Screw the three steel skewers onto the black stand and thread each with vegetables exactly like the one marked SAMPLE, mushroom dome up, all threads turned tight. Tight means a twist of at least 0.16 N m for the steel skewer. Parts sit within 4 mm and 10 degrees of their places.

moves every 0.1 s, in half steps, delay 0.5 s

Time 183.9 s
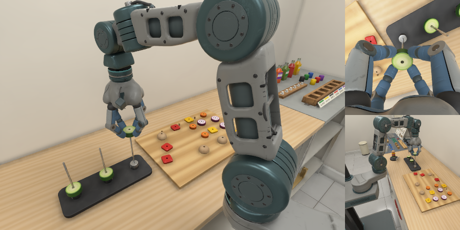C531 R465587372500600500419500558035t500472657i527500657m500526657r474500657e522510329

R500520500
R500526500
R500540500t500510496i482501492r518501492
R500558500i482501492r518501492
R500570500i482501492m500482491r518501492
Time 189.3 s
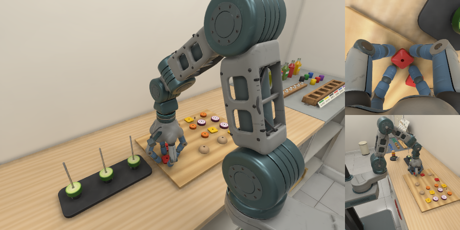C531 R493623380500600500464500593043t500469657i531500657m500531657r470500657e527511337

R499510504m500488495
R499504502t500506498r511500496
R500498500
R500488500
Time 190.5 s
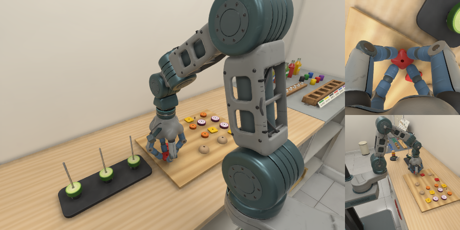C531 R493618380500600500464500593030t500475656i525500655m500524655r475500656e529510334

R486484474500498500500
R472470449500496500500
R459460432500492500500
R447452423501492498500
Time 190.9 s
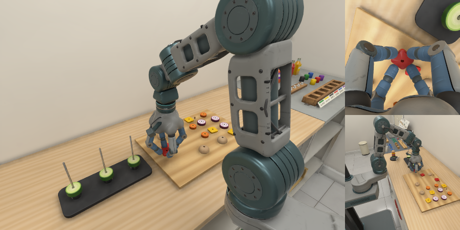C531 R493614380500600500464500593030t500475656i525500655m500524655r475500656e530509332

R438448424499492497500
R429444431498490499500
R424444440498488499500
R419444447500490500500
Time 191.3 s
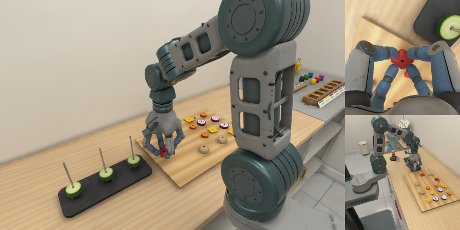C531 R490611374500600500463500593031t500475656i524500655m500524655r475500656e531508327

R417448452500490500500
R429456461499490502500
R441468470
R451482476500496500500
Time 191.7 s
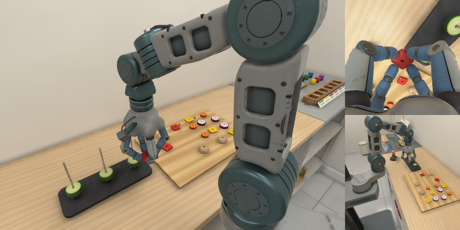C531 R477599358500600500457500590031t500475656i524500655m500524655r475500656e530507317

R451496478500494500500
R435504485499494502500
R417506493499492502500
R404506501500490500500
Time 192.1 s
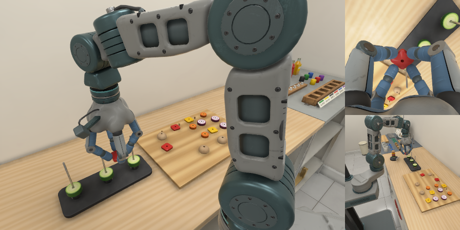C531 R461588348500600501450500587031t500475656i524500655m500524655r475500656e523508314

R404506505500492500500
R428506505499494502500
R456504505
R479500505501498503500
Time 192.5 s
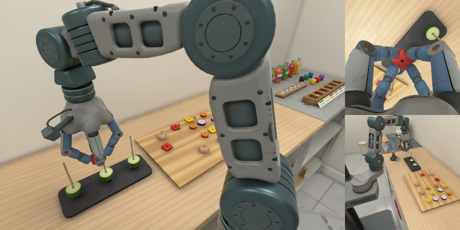C531 R449586343500600500447500585031t500475656i524500655m500524655r475500656e514510315

hold
hold
R502500501
hold
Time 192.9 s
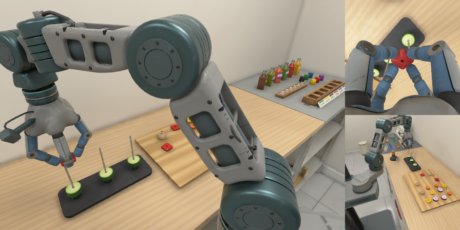C531 R430587343501600500442501582031t500475656i524500655m500524655r475500656e497520319

R500508500
R500516500
R500524500i490501496m500490496r511501495
R500532500
